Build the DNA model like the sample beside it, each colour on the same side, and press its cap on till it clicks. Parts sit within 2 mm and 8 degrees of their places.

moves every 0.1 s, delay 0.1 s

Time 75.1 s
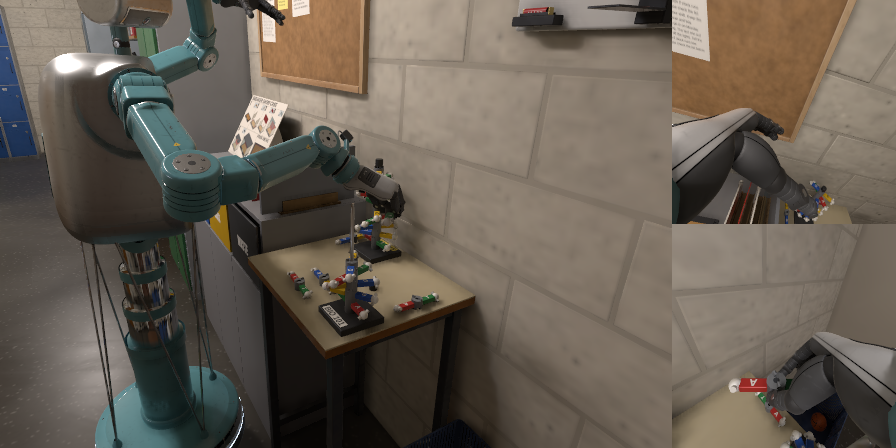C523 R532582476530582548585500447013t515526624i515563626m506544565e442546415 L453481588565555448439497421096t515512623i521394624m504394625e388506641

R490481487500482500500
R489482485500482500500
R488483485500481500500
R488484485500481500500
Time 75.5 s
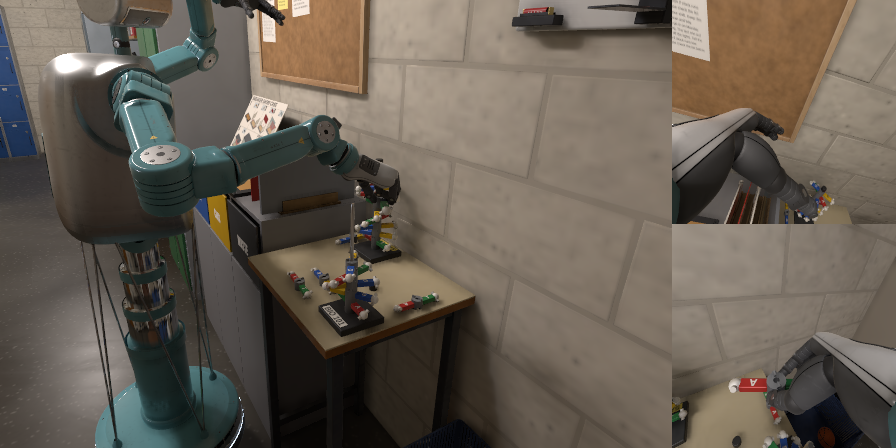C523 R527574471516582555596500472013t515526624i515563626m506544565e434549412 L453481588565555448439497421096t515512623i521394624m504394625e388506641

R487485484500482500500
R487487484500482500500
R487491485500483500500
R487494487500485500500e497500499
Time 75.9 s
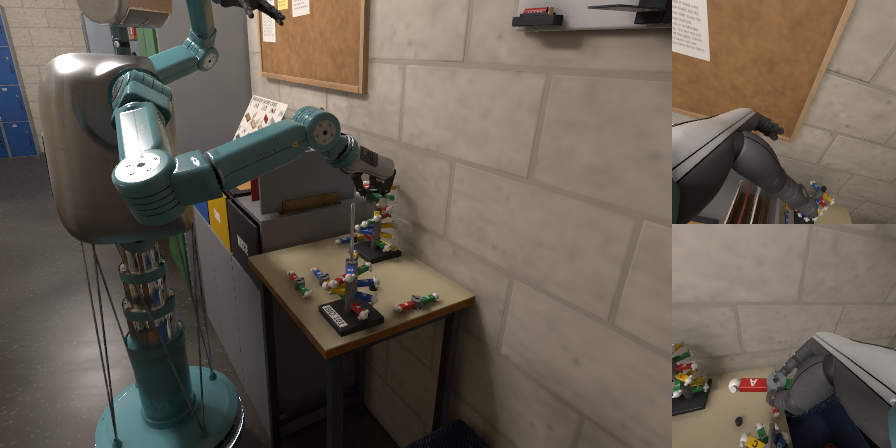C523 R521568464501582558600500498013t515526624i515563626m506544565e431551411 L453481588565555448439497421096t515512623i521394624m504394625e388506641

R487497487500489500500
R488500488500493500500
R492501492
hold
